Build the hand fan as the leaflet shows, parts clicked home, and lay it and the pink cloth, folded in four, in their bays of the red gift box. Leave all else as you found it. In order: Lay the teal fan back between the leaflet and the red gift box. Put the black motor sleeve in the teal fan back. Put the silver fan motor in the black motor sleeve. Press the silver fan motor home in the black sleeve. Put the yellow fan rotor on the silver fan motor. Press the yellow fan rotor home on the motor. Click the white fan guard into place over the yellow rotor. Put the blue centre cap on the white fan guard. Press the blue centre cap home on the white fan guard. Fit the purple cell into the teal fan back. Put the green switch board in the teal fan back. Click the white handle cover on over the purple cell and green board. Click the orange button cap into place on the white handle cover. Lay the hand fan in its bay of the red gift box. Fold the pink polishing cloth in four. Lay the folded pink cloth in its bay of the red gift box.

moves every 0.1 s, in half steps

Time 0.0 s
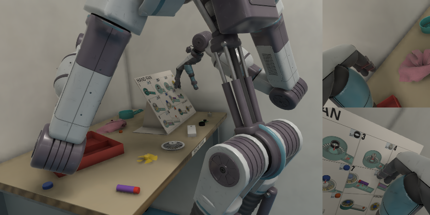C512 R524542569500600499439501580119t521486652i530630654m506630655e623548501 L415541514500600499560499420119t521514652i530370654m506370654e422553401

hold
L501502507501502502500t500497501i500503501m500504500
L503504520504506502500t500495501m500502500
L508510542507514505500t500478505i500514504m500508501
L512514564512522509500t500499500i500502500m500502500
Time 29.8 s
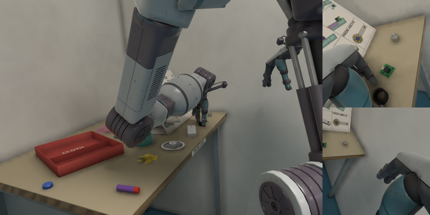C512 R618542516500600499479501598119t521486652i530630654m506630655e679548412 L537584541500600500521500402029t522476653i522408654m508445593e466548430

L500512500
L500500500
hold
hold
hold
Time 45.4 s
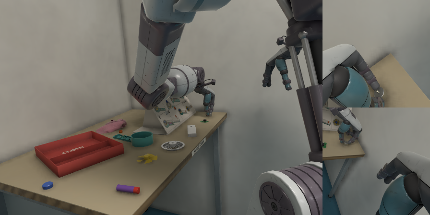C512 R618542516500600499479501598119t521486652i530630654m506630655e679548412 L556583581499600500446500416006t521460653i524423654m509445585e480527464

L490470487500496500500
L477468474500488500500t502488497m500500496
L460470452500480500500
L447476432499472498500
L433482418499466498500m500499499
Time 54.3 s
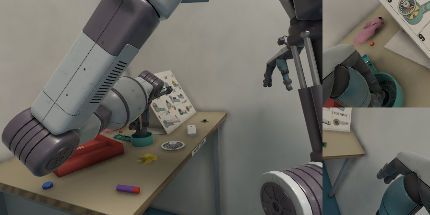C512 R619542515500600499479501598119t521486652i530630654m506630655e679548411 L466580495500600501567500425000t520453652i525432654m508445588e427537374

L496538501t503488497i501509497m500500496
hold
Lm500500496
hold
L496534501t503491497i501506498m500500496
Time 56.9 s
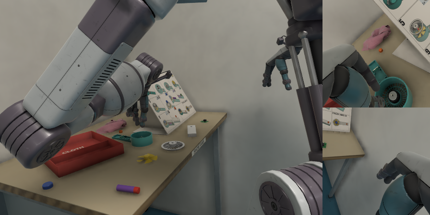C512 R618541516500600499479501598119t521486652i530630654m506630655e679548412 L466564490500600500567500425004t521459653i524424655m509446592e422533376

Lt500532503i498465502
Lt500544500i498455498
Lt500540496i499464495
Lt500525495
hold
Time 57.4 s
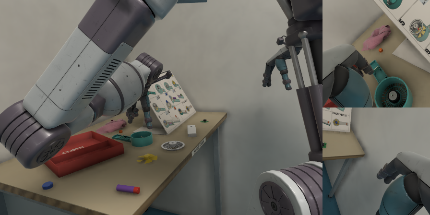C512 R618541516500600499479501598119t521486652i530630654m506630655e679548412 L466565490500600500567500425080t521510653i521373654m509446593e422533375

hold
hold
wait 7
L501502492500506500500t500494501i500501500
L501506482500514500500t500491501i500504501
L503510465500528500500t500489501i500507501
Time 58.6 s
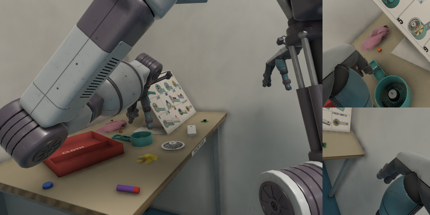C512 R618542516500600499479501598119t521486652i530630654m506630655e679548412 L467565489500600500563500423077t521508653i522376655m509446593e421531373

L503514449500538500500t500489501i500506500
L505518435502550499500t500489500i500506499e429398419
L505520425502558499500t500489500i500506498
L504518421500562500500t500490499i499507499
L505516422500562500500t501490495i500508500
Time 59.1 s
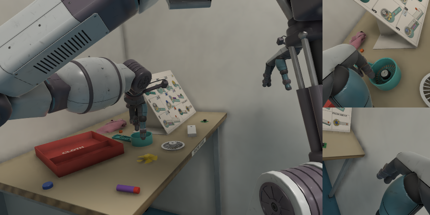C512 R618541516500600499479501598119t521486652i530630654m506630655e679548412 L468569473499600500525501403054t521491653i521389654m509446593e404506355

L507518421499562498500t502489488i500510496
L505520422499562498500t502489483i501511490
L504522431499556498500t502493485i502510485
L504522441499548496500t501494492i503508485
L503520455498534497500t500493497i502508491
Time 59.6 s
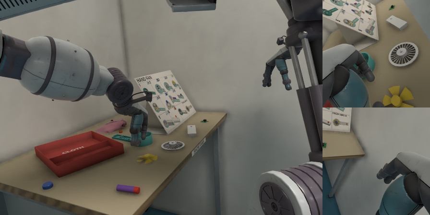C512 R618542516500600499479501598119t521486652i530630654m506630655e679548412 L469574455499600501476501403029t524476634i524407639m509446593e392470353

L499514470499522498500t500495499i502509496
L500508484499512498500t500499500i501503500
Lt500498500i500504500
Lt500499500i500502500
Lt500498500i500501500
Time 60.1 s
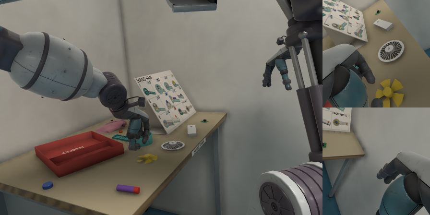C512 R618542516500600499479501598119t521486652i530630654m506630655e679548412 L469576451500600500466500406019t524470633i525415635m509446593e391464354

Lt500498499i500503499m500500499
L501504502t500498500i500501500m500500501
L504510505t500498499i500503499m500500499
L509518508t500500501i500499500m500500501
L511528511
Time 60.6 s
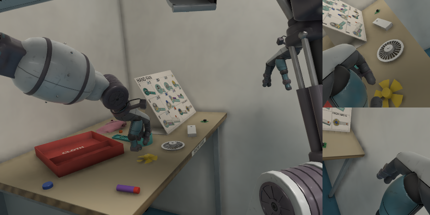C512 R618542516500600499479501598119t521486652i530630654m506630655e679548412 L471578452500600500466500406016t524468633i526417635m509446593e392469353

L513536510
L510538510
L507536505
L502530503
L501522502
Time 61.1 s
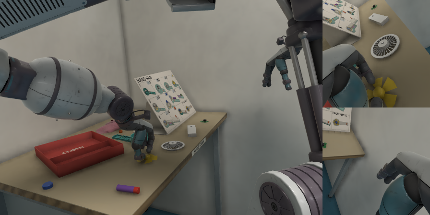C512 R618542516500600499479501598119t521486652i530630654m506630655e679548412 L472587454500600500466500406017t524468634i526416635m509446593e396482350

L500514500
L500508500
hold
Li500500501
hold
Lt500499500
Lt500498500i500501501
Lt500495500i500504501
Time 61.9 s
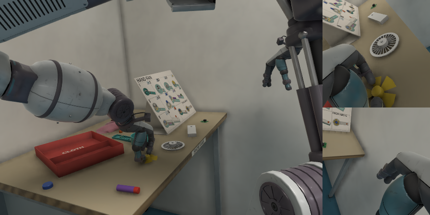C512 R618542516500600499479501598119t521486652i530630654m506630655e679548412 L472588454500600500466500406016t524468634i526416635m509446593e396484350

hold
Li501505500
Lt500503499i501505500
Lt500503500
Li500504501
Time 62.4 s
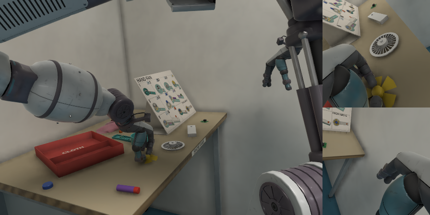C512 R618542516500600499479501598119t521486652i530630654m506630655e679548412 L472588454500600500466500406010t524466633i527424634m509446593e396484350

Li500504501
Li500504501
Lt500498500i500500499m500500499
Lt500495499i500501499m500500497
Lt501493498i501503498m500501496
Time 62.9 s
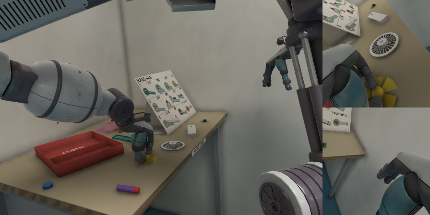C512 R618542516500600499479501598119t521486652i530630654m506630655e679548412 L472588454500600500466500406008t524465633i527427635m509446592e396484350

Lt501495498m500500496
Lt501495498i501506498m500500496
L500500500t500496499i500505499m500500496
L500494500m500500496
L500484500i501505498m500500496
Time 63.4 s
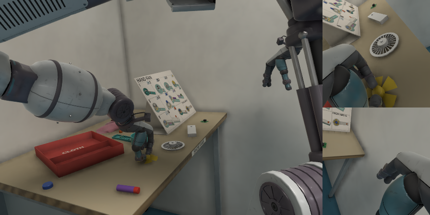C512 R618542516500600499479501598119t521486652i530630654m506630655e679548412 L472588454500600500466500406006t524463633i527428635m509446585e396484350

L499470511500496500500m500500496
L494460525500490500500t500498499i500503499m500500496
L489452547500480500500t500499499i500502499m500499498
L486450567500472500500m500499501
L484454584500466500500
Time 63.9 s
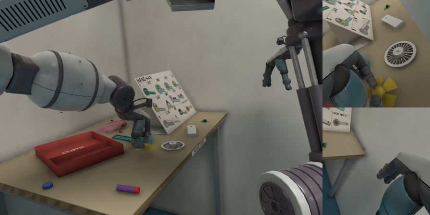C512 R618541516500600499479501598119t521486652i530630654m506630655e679548412 L470578462500600500478500403006t524463633i527427635m509445581e396485352

L480464594500462500500m500500502e530596532
L481480599500460500500t500498499i501504498e541612542
L480494597500460500500t500497499i501505498m500500499e550616550
L484508586501464502500m500500498e551606549
L486516570501470502500t501496499i501505498m500499497
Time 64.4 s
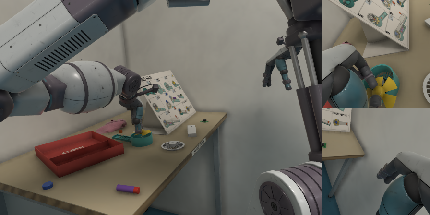C512 R618542516500600499479501598119t521486652i530630654m506630655e679548412 L466574486501600499511499401006t524463633i527428635m509445581e406511362

L491516550501480502500t501495498i501506497
L495512532501486502500
L497508515i501506498m500500499
Lt500496499i500504499
Lt500497499m500501502
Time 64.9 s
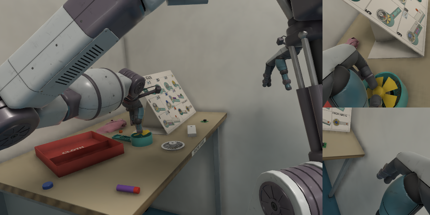C512 R618542516500600499479501598119t521486652i530630654m506630655e679548412 L464576493500600500521500402006t524463633i527428635m509444579e411520368

Lm500501503
Li501504498m500501503
L500502503m500500502
L499504506
L499510511
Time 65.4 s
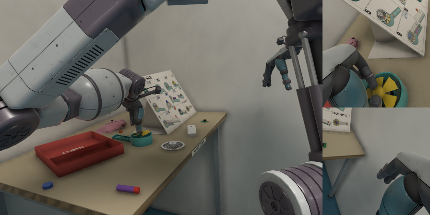C512 R618542516500600499479501598119t521486652i530630654m506630655e679548412 L464577494500600500521500402006t524463634i527428636m509445583e412520368

L498516514
L500518513
L501514507
L500508503
hold
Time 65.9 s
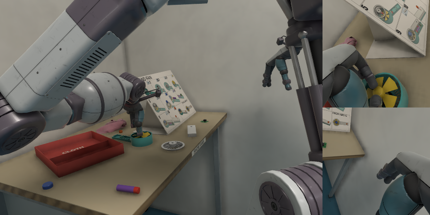C512 R618542516500600499479501598119t521486652i530630654m506630655e679548412 L464580496500600500521500402006t524463634i527428636m509445583e413522369

hold
hold
L500502500
hold
L500506500
L500508500
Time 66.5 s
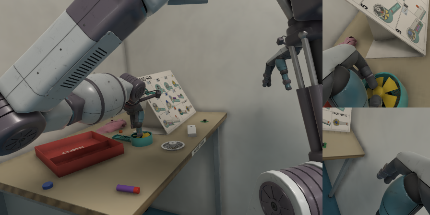C512 R618542516500600499479501598119t521486652i530630654m506630655e679548412 L464581496500600500521500402006t524463634i527428636m509445583e413523369

L500510500
L500510500
L500510500
hold
L500500500t501496499
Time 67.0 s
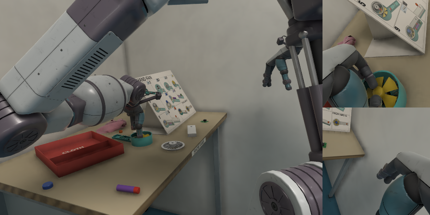C512 R618542516500600499479501598119t521486652i530630654m506630655e679548412 L464582496500600500521500402006t524463634i527429635m509445583e414523369

hold
Li501505498m500500499
hold
hold
hold
Lt500497499i500502499
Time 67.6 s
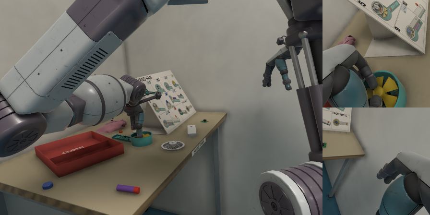C512 R618542516500600499479501598119t521486652i530630654m506630655e679548412 L464582496500600500521500402006t524464634i527429635m509445582e414523369

Lt500499500i500501500
Lt500501500i500499500
hold
Lt500501500i500499500
Lt500502500i500498500
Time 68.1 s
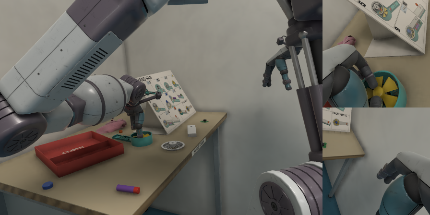C512 R618542516500600499479501598119t521486652i530630654m506630655e679548412 L464582496500600500521500402008t524465634i527428636m509445582e414523369

Lt500505500i499495500
Lt500505499i498489499m500501505
Li498488500m500500507
Li498489500m500500507
L499502498i499496501m500500507
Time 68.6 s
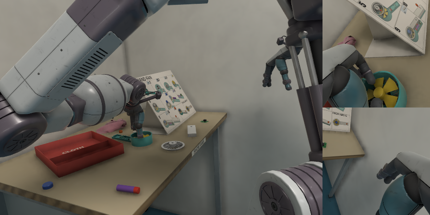C512 R618542516500600499479501598119t521486652i530630654m506630655e679548412 L464582496500600500521500402019t524470633i526416634m509446589e414523369

L499498498t500496500i500501501
L500494500i500503501
L503488500t500496500
L506486498t500499499i500502499m500500499
L505490496t500501500i500501500m500500499
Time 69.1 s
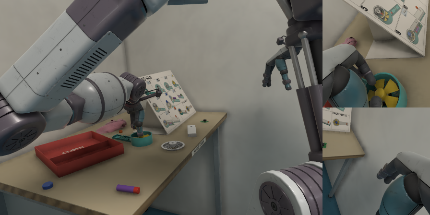C512 R618541516500600499479501598119t521486652i530630654m506630655e679548412 L465579496500600500521500402013t524466633i526418635m509446593e413523369

L503494498t500501500
L502498499t500499500i500502500
Lt501500500i500501500m500500501
hold
Lt500498499i500503499m500500499
Lt500498500i501503500m500499500
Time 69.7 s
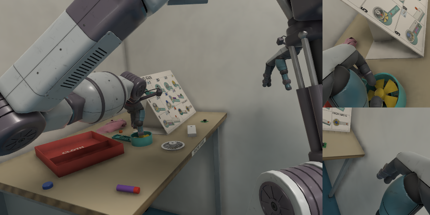C512 R618542516500600499479501598119t521486652i530630654m506630655e679548412 L465579496500600500521500402013t524466633i526420635m509446593e413523369

Lt500496500i501505500
Lt500496501m500500501
Li500505500
Lt500497500i500504500
Lt500497500i500503500
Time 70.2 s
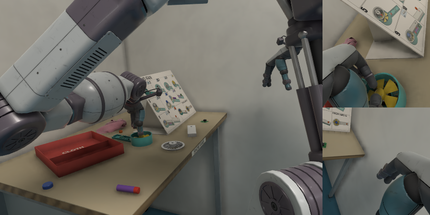C512 R618542516500600499479501598119t521486652i530630654m506630655e679548412 L465579496500600500521500402004t524461633i527427635m509446593e413523369

Lt500496500
Lt500496500
Lt500496500
Lt500499499i500502499m500500499
Lt499500500i500501500m499500500
Lt500500499m499500500
Lt500497499i500501499m500500499
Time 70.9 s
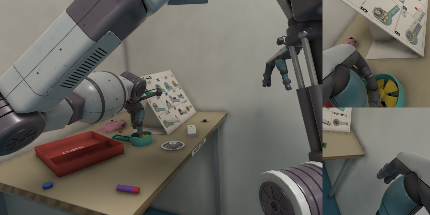C512 R618542516500600499479501598119t521486652i530630654m506630655e679548412 L465579496500600500521500402000t524456633i527429635m508446593e413523369

L500502500t500500501i500499500m501500500
L500506500t500499500i500501500m500500499
L500512500t500497499i500503499m500500497
L500516500t500499500i500500501m500500501
L500518500
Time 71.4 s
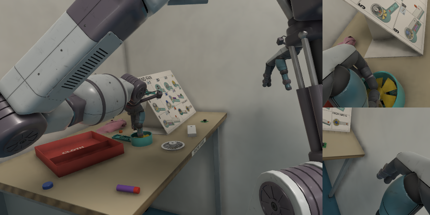C512 R618542516500600499479501598119t521486652i530630654m506630655e679548412 L465581496500600500521500402000t524453632i528431634m509446592e414523369

L500520500m500500502
L499526498498500501500t500501501i499497502
L499530498
L499534498i499496503
L499534498i499498502
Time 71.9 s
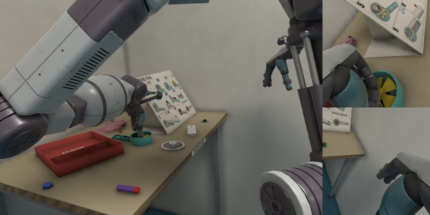C512 R618542515500600499479501598119t521486652i530630654m506630655e679548411 L465582496500600501521501402000t524454631i528431633m509446593e415524368

L499534498t501499501i500500502m500500498
Lt501497500i500502501m500501496
hold
Li500502501m500500496
Lm500500496
L500522497t501496500i500503501m500500496
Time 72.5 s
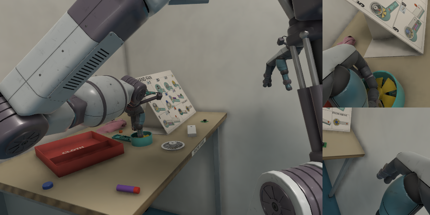C512 R618542515500600499479501598119t521486652i530630654m506630655e679548411 L465582496500600501521501402000t524452629i528432631m509446587e415524369

L500504497t501494500i501505500m500500496
L500494497t501496500i501504500m500500498
L500494497t500501501i499499502m500500503
Lt499507502i498493503m500500507
Lt499509503i498491503m500499508
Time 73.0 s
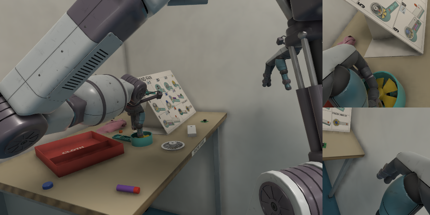C512 R618541516500600499479501598119t521486652i530630654m506630655e679548412 L465581496500600500521500402000t524452631i528431634m509447587e414524369

hold
hold
hold
hold
L500498500
L500488500
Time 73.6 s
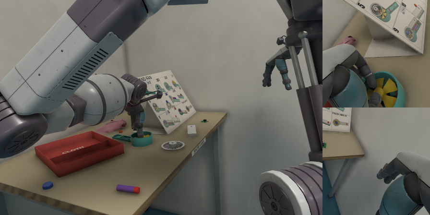C512 R618541516500600499479501598119t521486652i530630654m506630655e679548412 L465581496500600500521500402003t524459633i526424635m509445592e414524369

L506476495500502500500
L519466488500508500500
L536464474500518500500t501502500i500498500
L558466460500530500500t500506500i499494500
L575476446500540500500t500509501i499491500
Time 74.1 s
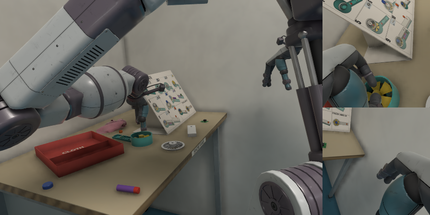C512 R618541516500600499479501598119t521486652i530630654m506630655e679548412 L470574492499600500513500401005t524460633i526423635m509445593e411519368

L586488441500546500500t500511501i499490500e478468492
L584502442499544498500t500509501e483476495
L576516448499540498500t500505499i499496500e493488495
L560522460499532498500e499496496
L542520472499522498500t500500499
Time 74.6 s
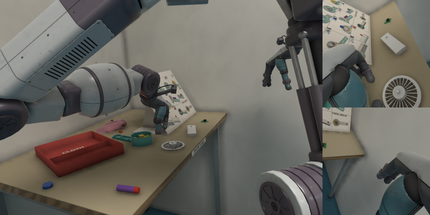C512 R618541516500600499479501598119t521486652i530630654m506630655e679548412 L491574478499600500475500403023t524472633i525412636m509445593e408515366

L523514484499512498500
L508508494
L502504499
hold
hold
L502506503
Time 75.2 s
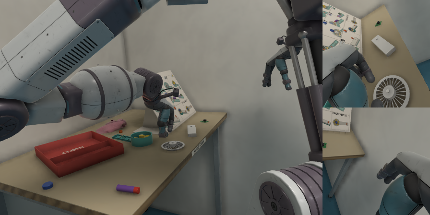C512 R618541516500600499479501598119t521486652i530630654m506630655e679548412 L494576476500600500470500405023t524472633i525411636m509445593e408515366

L507514505
L513526507
L515532509
L513538507
L508538507
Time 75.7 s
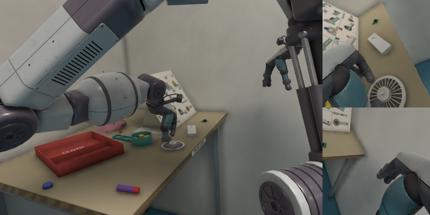C512 R618542516500600499479501598119t521486652i530630654m506630655e679548412 L496582477500600500470500405023t524472633i525411636m509445593e412521367

L504534502
L500526500
L500518500
L500510500
L500506500
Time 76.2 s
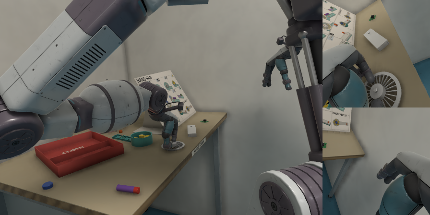C512 R618541516500600499479501598119t521486652i530630654m506630655e679548412 L497588478500600500470500405023t524472633i525412635m509445593e414523366

Li500499500
hold
hold
Lt500497500i500503501
Lt500493500i501506501
Lt500490500i501510501
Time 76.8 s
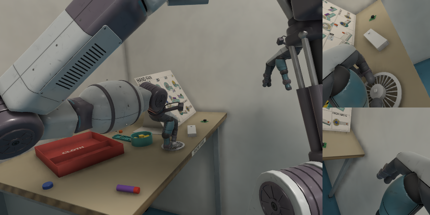C512 R618542516500600499479501598119t521486652i530630654m506630655e679548412 L497588478500600500470500405018t524469633i526416635m509445593e414523366

Lt500499500i501511500
Lt500503499i500501500
Lt501501499i500498499m500500499
Lt501496498i500499499m500501496
Lt501495499i501503499
